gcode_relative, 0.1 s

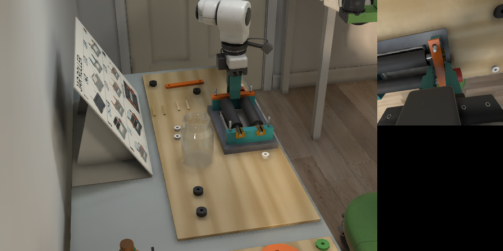R 668 -5 78, 0 0 -100, 9 -100 0, 22. Base. Camera 884 1283 796, -6 -84 -54, -100 8 -3

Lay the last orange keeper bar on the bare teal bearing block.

G91 G1 X0.0 Y0.0 Z3.3 A0.0 B-0.2 C-1.0 S21.8
